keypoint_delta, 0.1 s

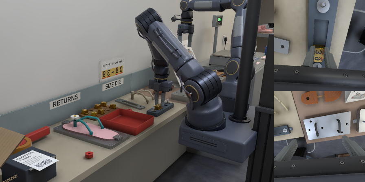R 281 250 1867, 0 100 0, 59 0 81, 110. L 133 506 1573, 0 100 0, 86 0 -52, 21. Camera 1351, 1 27 96, 100 -4 0

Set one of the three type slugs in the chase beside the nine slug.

R500500500500500500500500500 L499501498510499496490499508
